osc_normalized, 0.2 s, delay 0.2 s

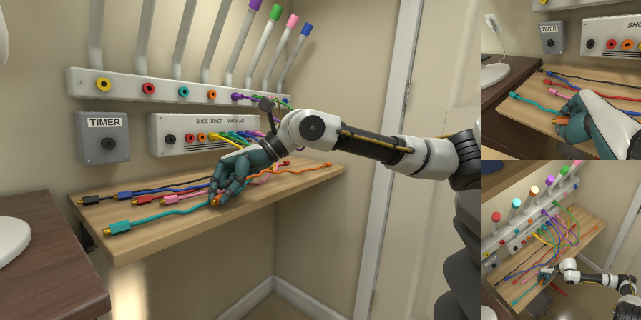R 476 -279 806, 15 62 -77, 96 -28 -4, 2, tips 10 38 123, 15 64 127, 7 46 62, -10 43 56, -22 42 51. Base. Camera 258 113 979, 40 -90 -20, -91 -41 3

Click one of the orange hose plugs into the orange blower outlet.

[-0.064, 0.088, 0.011, -0.001, 0.000, -0.074, 1.00, 0.000, 0.000, 0.000, 0.000, 0.000, 0.000, 0.000, 0.000, 0.000, 0.000, 0.000, 0.000, 0.000, 0.000, 0.000, 0.000, 0.000, 0.000]
